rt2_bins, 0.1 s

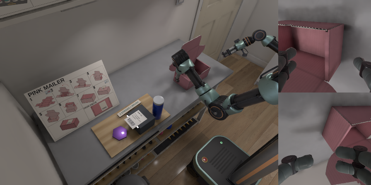R 486 -207 140, 48 56 -68, -31 83 47, 30, tips 0 -24 130, 12 23 130, -12 23 131. L 529 140 132, 10 -50 -86, 6 87 -49, 91, tips 0 55 149, 12 -52 151, -12 -54 151. Base. Camera 74 888 913, 50 -42 -76, -63 -77 0

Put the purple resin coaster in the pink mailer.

0 128 128 128 128 128 128 195 128 128 128 128 128 128 128 128 128 128 128 128 128 128 128 0 128 128 128 128 127 127 128 126 127 128 128 128
